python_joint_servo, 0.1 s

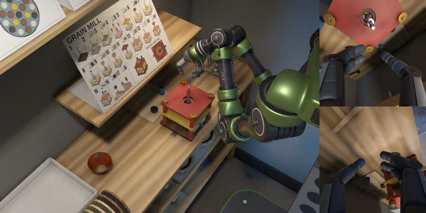R joints 6 6 120 -7 -85 -155, 534 -264 140, 8 15 -98, -87 49 0, 29, tips 0 -24 145, 12 23 146, -12 23 146. L joints -41 28 109 -50 -108 -126, 537 -51 264, 21 -1 -98, 76 63 16, 31, tips 0 25 146, 12 -23 147, -12 -24 147. Torso joints 639. Base. Camera -57 991 1427, 38 -53 -76, -81 -59 1
right.servo_j([0.111, 0.097, 2.098, -0.129, -1.491, -2.711])
right.gripper.move(0.029)
right.move_thumb(0.000, -0.024, 0.145)
right.move_index(0.012, 0.023, 0.146)
right.move_middle(-0.012, 0.023, 0.146)
left.servo_j([-0.723, 0.490, 1.898, -0.875, -1.892, -2.198])
left.gripper.move(0.031)
left.move_thumb(0.000, 0.025, 0.146)
left.move_index(0.012, -0.023, 0.147)
left.move_middle(-0.012, -0.024, 0.147)
torso.move(0.639)
base.move(0.000, 0.000, 0.000)

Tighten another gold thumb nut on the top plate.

right.move_thumb(0.000, -0.024, 0.146)
right.move_middle(-0.012, 0.022, 0.147)
left.servo_j([-0.736, 0.558, 1.596, -0.902, -1.915, -1.884])
left.move_middle(-0.012, -0.024, 0.146)
base.move(0.000, 0.000, 0.001)
